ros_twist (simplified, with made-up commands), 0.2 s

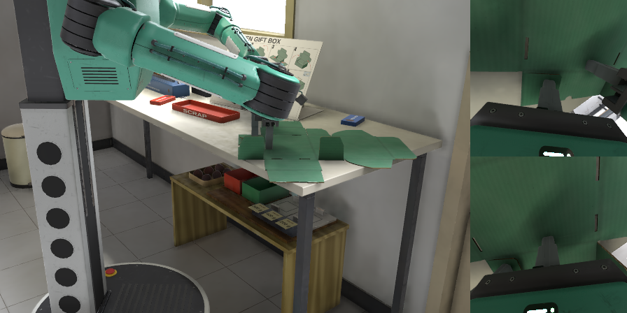R 468 78 15, 0 0 -100, -2 -100 0, 0. L 428 173 22, 0 -38 -93, -1 -93 38, 0. Base. Camera 384 -1278 483, -1 94 -35, 100 1 0

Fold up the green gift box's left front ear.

right_twist: {linear: {x: 0.000, y: 0.000, z: 0.000}, angular: {x: 0.00, y: 0.00, z: 0.00}}
right_gripper: {position: 0.000}
left_twist: {linear: {x: 0.002, y: 0.002, z: -0.003}, angular: {x: 0.00, y: 0.00, z: 0.00}}
left_gripper: {position: 0.000}
cmd_vel: {linear: {x: 0.000, y: 0.000}, angular: {z: 0.00}}
